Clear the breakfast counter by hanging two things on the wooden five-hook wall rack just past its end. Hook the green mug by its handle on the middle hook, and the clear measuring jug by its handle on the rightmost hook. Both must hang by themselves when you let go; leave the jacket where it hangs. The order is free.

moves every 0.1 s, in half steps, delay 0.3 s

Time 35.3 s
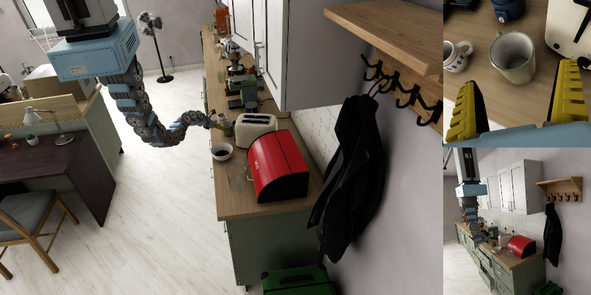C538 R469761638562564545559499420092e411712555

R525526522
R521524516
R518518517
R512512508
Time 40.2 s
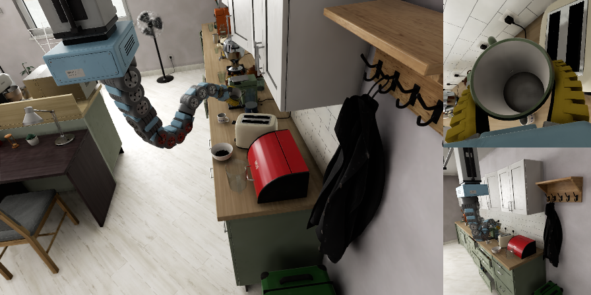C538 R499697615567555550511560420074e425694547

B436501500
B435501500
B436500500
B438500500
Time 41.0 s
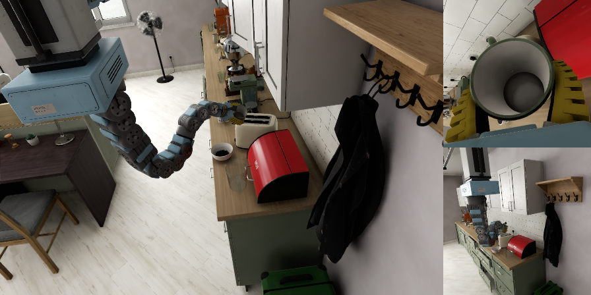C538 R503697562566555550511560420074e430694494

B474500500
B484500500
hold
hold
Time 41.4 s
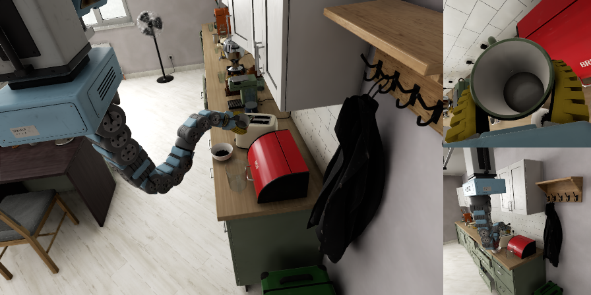C538 R505697542566555550511560420074e432694473

R502498498 B500500500
R511496473505500495500
R525492448512500489500
R534488424518500486500
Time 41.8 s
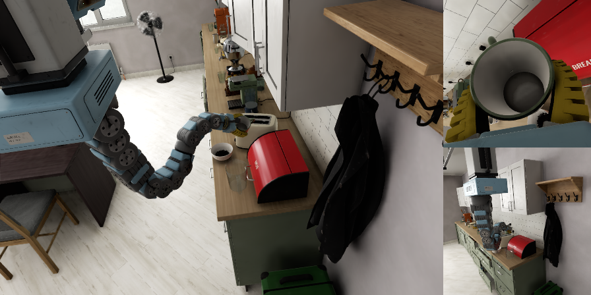C538 R505697538566555550511560421074e432694469

R541486408519502484500e495532413
R544484402521502484500e495530411
R544480402521500484500e500526406
R544478400521500484500e504520405
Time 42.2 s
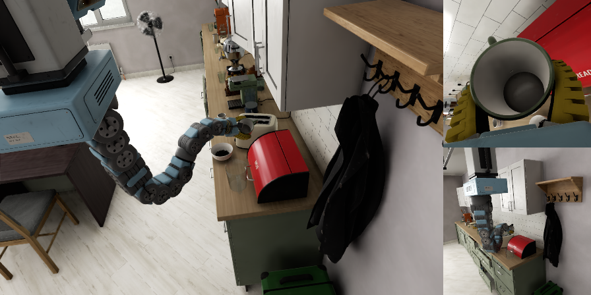C538 R510695528570546555515565426074e432698458

R542474402520502486500
R538472401518502486500
R538468401518502486500e514502406
R538464403516502489500
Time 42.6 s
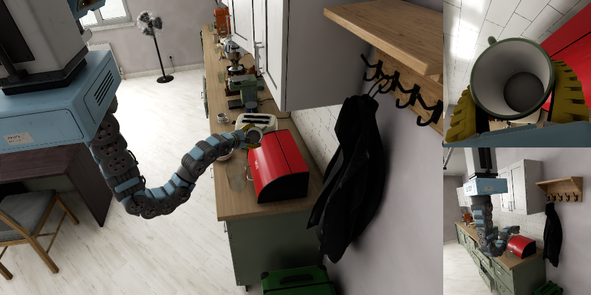C538 R520691505574528560523574437074e432703438

R537458405517502491500
R535452406517502493500e519478411
R533448410517502493500
R533440416517504493500
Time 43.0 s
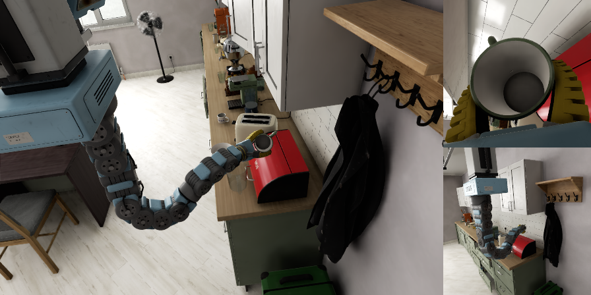C538 R528684483577514562529579446074e436703416

R531436419515504495500e518464433
R530428423517504495500e520466445
R531422429518504497500e523470459
R532416435516506497500e527472472
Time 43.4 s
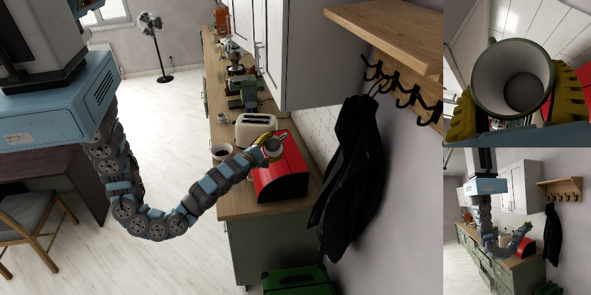C538 R535672463579502562533583456074e440696396

R531412441516506497500e531474482
R530408445516508497500e537474489
R531404449516510497500e540472496
R530404453516512499500e545470503
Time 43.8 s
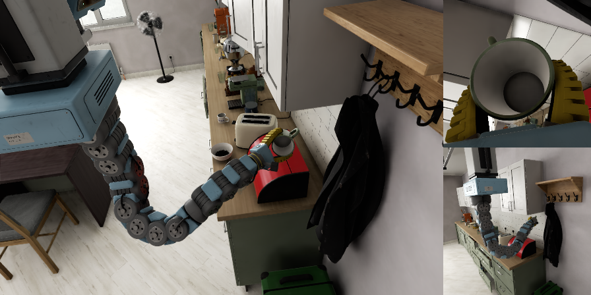C538 R541655446581492559534587465074e445689386

R530402457516514501500e551466510
R533402459515516501500e555462520
R536398464515518501500e563456531
R540400466515524503500e567450542
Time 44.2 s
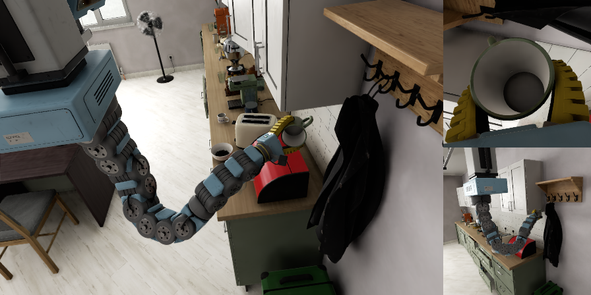C538 R548634435584485552533590473074e454682384

R545400469513528506500e571440551
R554406473514530508500
R561412476514534509500
R563422480512536510500
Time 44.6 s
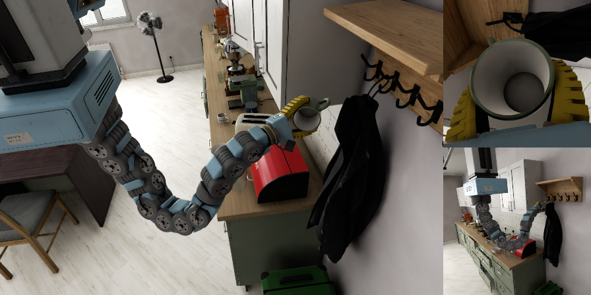C538 R556612426591482538528594479074e468672390

R562428482512534510500
R552444486510530508500
R539462492505522507500
R520482498503512504500
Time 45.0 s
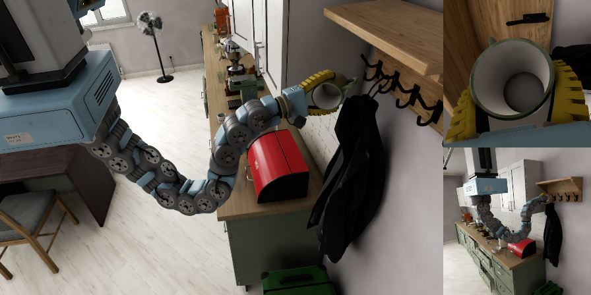C538 R569593420598486513516597483074e485655402

hold
hold
hold
hold
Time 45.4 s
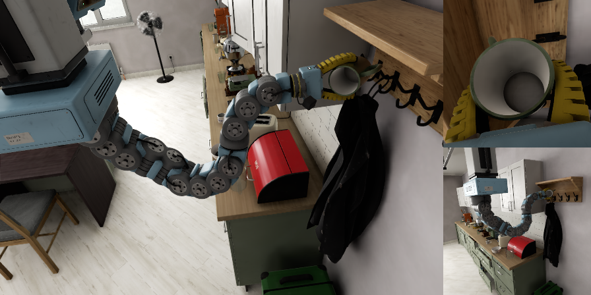C538 R578584418599491496509599487074e493643411

hold
R523502504
R546504505
R550504507
R544508506500498498500
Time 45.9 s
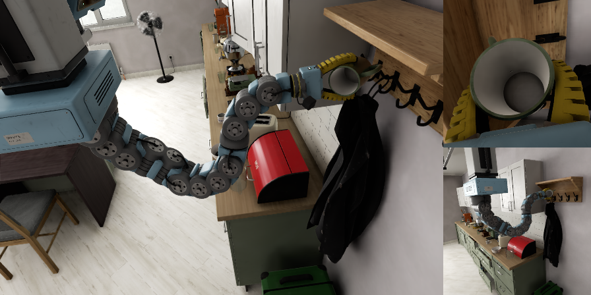C538 R578584418599491496509599487074e493643411

R533518500498494498500
R522524496496490499500
R519528492495490497500
R519530492493490497500e499524486
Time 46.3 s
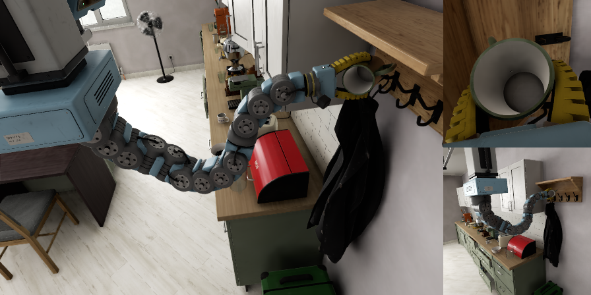C538 R588586419599490497509599486074e497642413

R520530496491494498500
R520528498490496500500
R516528501488494500500
R512524500486492501500
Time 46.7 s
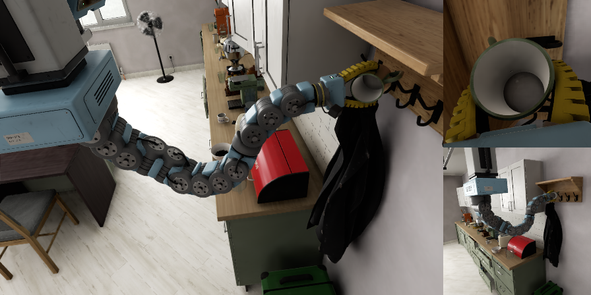C538 R593592417599489504512598483074e497646409

R512524500484490503500
R512522500484488503500
R508516500486488501500
R504510499488488500500
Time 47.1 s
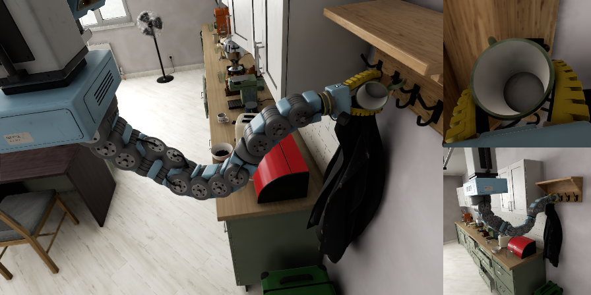C538 R596598417599489510513596475074e497649406

R502508498490488500500
R501508494490488500500
R501508496488488502500
R503508495488490502500
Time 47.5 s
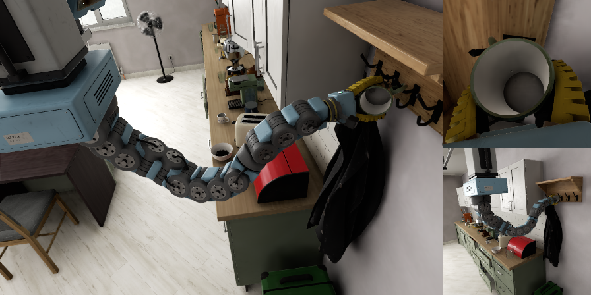C538 R598602417598492520514593465074e497650401

R501508496490490500500
R501506496492490500500
R499504496
hold
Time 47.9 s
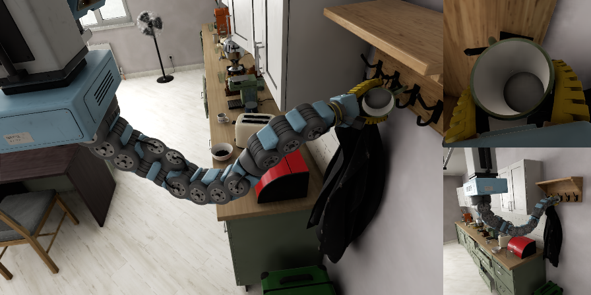C538 R599603416596495529517590459074e498648396

hold
R500500500500500500500
hold
hold
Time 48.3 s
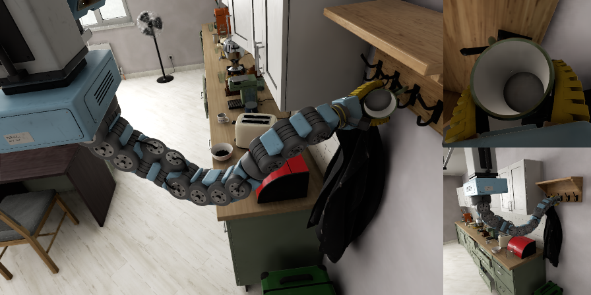C538 R599604416594496534519588456074e498648393

hold
R500500500500500500500
hold
hold
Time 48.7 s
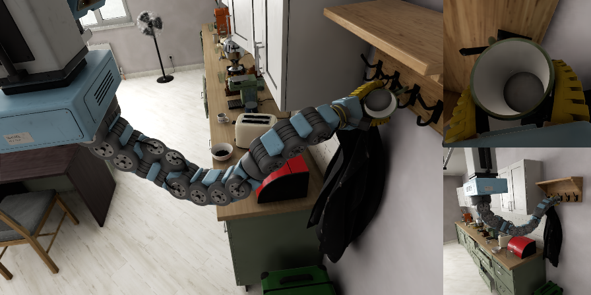C538 R599604416594496534520588456074e499648393

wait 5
R500500500500500500512
hold
hold
hold
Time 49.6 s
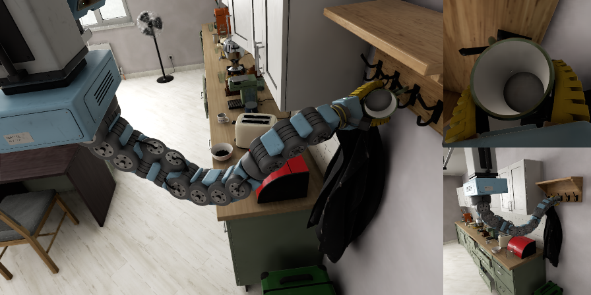C538 R599604416594496534520587456074e499648393

R498500498
R478500492502502502500
R458502486
R448504484
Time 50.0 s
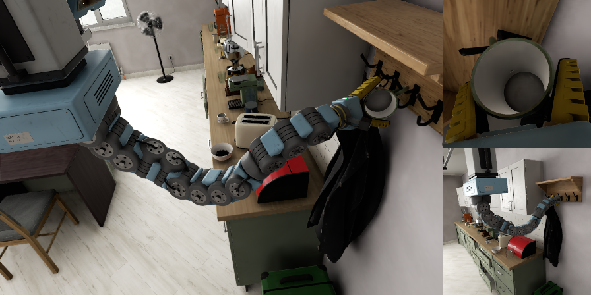C538 R599604416594496534520587456092e499648393

R443508480
R428514475511500502500
R419524469527502503460
R429540471546504505460e440570495
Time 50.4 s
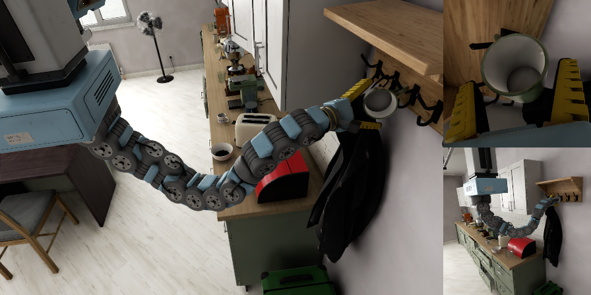C538 R592604413594496533519588456092e494651390

R451546477560506507460e450578528
R463552477569506509466e457578549
R465550476571506507500
R467550476571508507500
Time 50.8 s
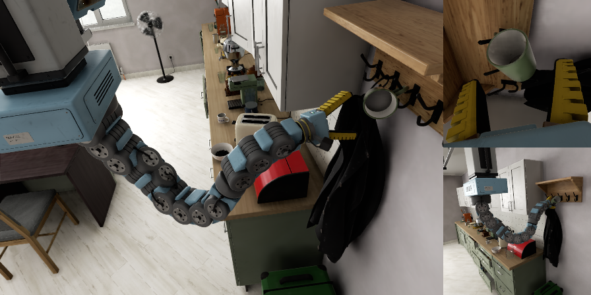C538 R575609408595492529516595474080e481661385

R469552476571508507500
R469548477573506506500e463540593
R471554477573506506500e463530601
R473554479572506504500e463518601
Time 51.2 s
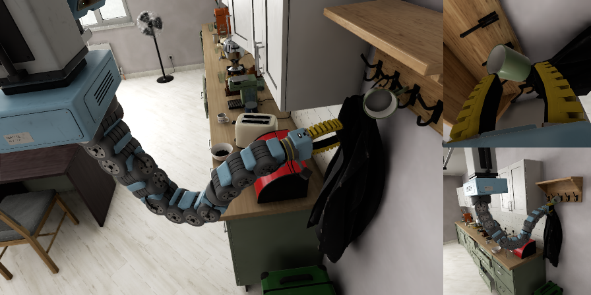C538 R567620403597485518511596525047e472677397

R471558479572506504500
R472556481572508502500
R470560483572508502500
R471558485572508502500e464472588
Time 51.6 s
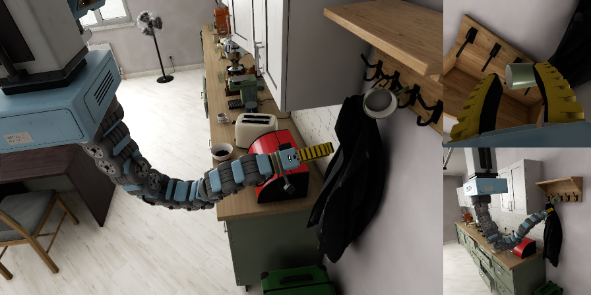C538 R560630398598482505510570571047e464684418

R471562485571508500500e464474576
R471564487571508498500e464488556
R471566487571508498500e463500542
R470570494571508498500e462504536
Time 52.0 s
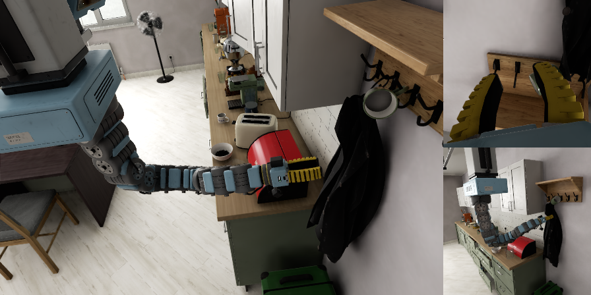C538 R553643394598484491513523596047e456681436

R469568496571508496500e462502534
R469570496571510496500e464498534
R469574498571510496500e466496533
R467572498570512494500e469494530
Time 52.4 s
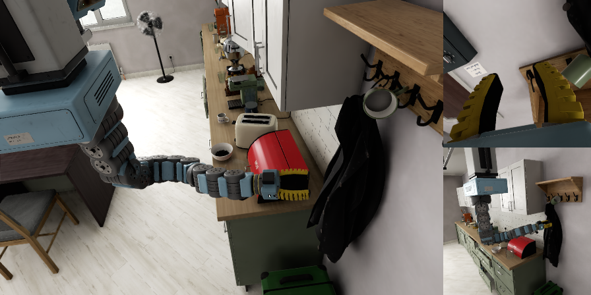C538 R547657391597490478518470594047e448681446

R465572501568514493500e467492531
R464574503568514493500e467494527
R464572501568516493500e467502521
R464572503568518493500e469506518
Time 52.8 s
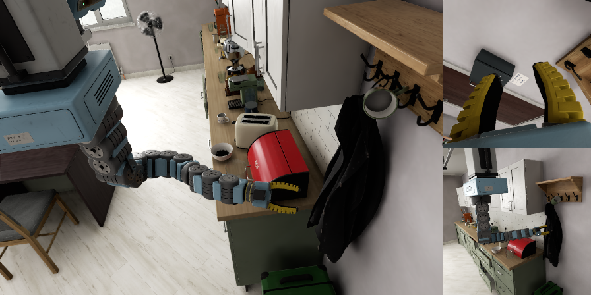C538 R539672390595500468521425563047e440681452

R462574503568518493500e469502516
R460574504566520493500e470504514
R460570504566522493500e472504512
R460568506564524494500e474502511
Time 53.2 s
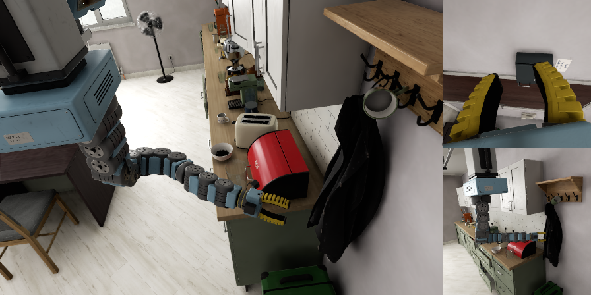C538 R531689391591513461520403515047e432683457

R459568508562524494500e476500511
R459568508564526492500e477500509
R458566506564528492500e479500506
R459562508562530494500e483498505
